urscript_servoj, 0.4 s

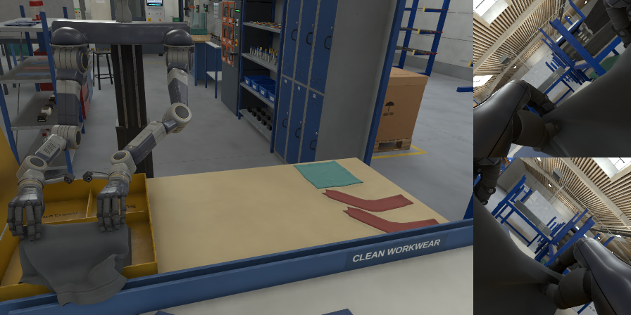R joints 15 33 -5 56 58 -20 -63, 736 -273 229, 64 0 -76, 75 16 64, 3, tips 19 35 124, 23 54 127, 8 52 126, -12 45 120, -28 49 109. L joints -16 56 -59 29 -46 -30 96, 745 -93 230, 64 -5 -76, -74 22 -64, 2, tips 17 -42 124, 22 -59 126, 5 -58 125, -13 -54 122, -27 -53 109. Torso joints 751. Base. Camera 1591 -5 809, -87 28 -41, 29 96 4
servoj([0.2597, 0.5715, -0.0845, 0.9695, 1.0063, -0.3458, -1.1009]) # right
rq_move(247) # right
set_thumb([0.019, 0.035, 0.124]) # right
set_index([0.023, 0.054, 0.127]) # right
set_middle([0.008, 0.052, 0.126]) # right
set_ring([-0.012, 0.045, 0.120]) # right
set_little([-0.028, 0.049, 0.109]) # right
servoj([-0.2746, 0.9729, -1.0310, 0.4985, -0.7962, -0.5245, 1.6691]) # left
rq_move(249) # left
set_thumb([0.017, -0.042, 0.124]) # left
set_index([0.022, -0.059, 0.126]) # left
set_middle([0.005, -0.058, 0.125]) # left
set_ring([-0.013, -0.054, 0.122]) # left
set_little([-0.027, -0.053, 0.109]) # left
set_torso([0.751])
set_base([0.000, 0.000, 0.0000])

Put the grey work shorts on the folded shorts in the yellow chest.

servoj([0.2728, 0.5595, -0.1132, 0.8569, 1.3675, -0.2873, -1.4644]) # right
rq_move(255) # right
set_thumb([0.021, 0.075, 0.103]) # right
set_index([0.018, 0.027, 0.113]) # right
set_middle([0.005, 0.040, 0.119]) # right
set_ring([-0.012, 0.043, 0.119]) # right
servoj([-0.3574, 0.9728, -1.0810, 0.3128, -0.9740, -0.4986, 1.9594]) # left
rq_move(255) # left
set_thumb([0.021, -0.077, 0.103]) # left
set_index([0.019, -0.034, 0.115]) # left
set_middle([0.005, -0.048, 0.120]) # left
set_ring([-0.012, -0.052, 0.121]) # left
set_base([0.000, 0.000, -0.0002])
